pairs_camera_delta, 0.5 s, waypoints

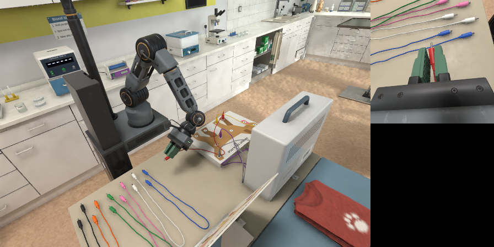R -67 128 806, -59 80 -11, -65 -39 65, 11. Base. Camera 699, -8 -81 -58

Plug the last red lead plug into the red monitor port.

position x=+155 y=-93 z=+14 rotation rx=-2.7 ry=-23.2 rz=-16.2 grip=-11 | base forward=+0 left=+0 turn_left=+0.0
